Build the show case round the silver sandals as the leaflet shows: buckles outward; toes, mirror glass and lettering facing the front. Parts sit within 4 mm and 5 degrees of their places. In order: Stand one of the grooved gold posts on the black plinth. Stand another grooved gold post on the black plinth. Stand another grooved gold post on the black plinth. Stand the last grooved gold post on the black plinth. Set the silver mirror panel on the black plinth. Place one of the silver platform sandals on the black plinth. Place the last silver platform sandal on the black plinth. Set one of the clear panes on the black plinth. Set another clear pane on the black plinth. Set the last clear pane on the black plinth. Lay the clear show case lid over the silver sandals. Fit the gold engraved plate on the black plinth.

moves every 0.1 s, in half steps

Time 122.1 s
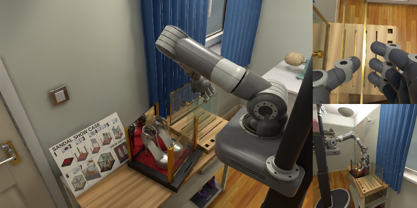C535 R566702558536587534569500428014t500480676i530518678m500517678r470517678e511579463

R502514505
R507526509
R509536512
R509538510
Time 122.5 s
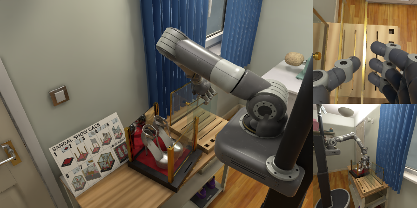C535 R568707559536587534569500428014t500480676i530518678m500517678r470517678e512583467

R509536510
R509532510
R507532505
R505520504
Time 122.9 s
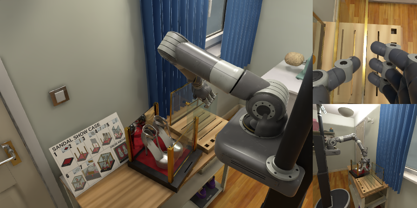C535 R570715561536587534569500428014t500480676i530518678m500517678r470517678e513588472

R501510503t500504500i500496500m500496500r500495500
Rt500505500i500495500m500495500r500494500
R502502501i500495500r500494500
Rt500505500i500495500m500495500r500494500
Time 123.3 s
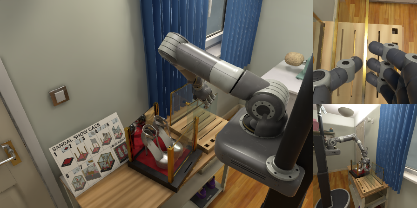C535 R570716562536587534569500428006t500484676i530514678m500513678r470512678e513589473

Rt500505500i500495500m500495500r500494500
Rt500499500i500495500m500495500r500499499
R500500500t500503498i500499499m500499499r500496498
Rt500512494i500496497m500495497r500492496
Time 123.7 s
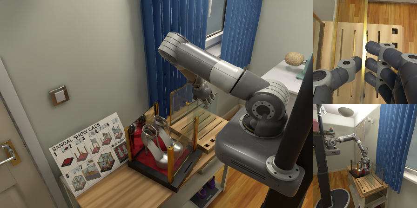C535 R570716562536587534569500428001t500485676i530509678m500510678r470510678e514589473

Rt500520490i500493496m500492496r500489495
Rt500522490i500491496m500490496r500488495
Rt500520490
Rr500487495
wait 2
R500496500
R501492498
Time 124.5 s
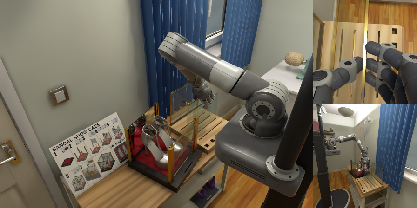C535 R570716562536587534569500428000t500488675i530509677m500509678r470510678e514589473

R501482496499502497500
R502470494498504495500
R503450492498504495500
R505432493495504496500e494470475
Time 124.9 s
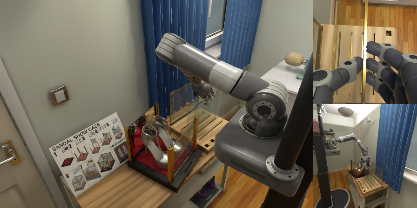C535 R571708560539586532567496426000t500488675i530509677m500509678r470509678e511588469

R503414492495504496500e496462471
R501404492496504494500e493460461
R494398487495500496500e497454456
R490396479497498497500e499446449
